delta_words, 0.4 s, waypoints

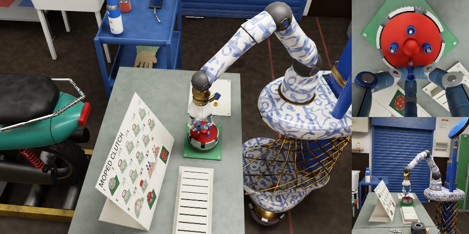R 79 1083 870, 0 100 0, 16 0 -99, 10, tips 0 -13 146, 12 6 146, -10 6 146. Base. Camera 1212, -1 76 65, 100 1 0

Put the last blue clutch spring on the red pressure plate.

R down 11 away 1 tipaway 1 close 10t500507497i491494495m508496495 B500500500
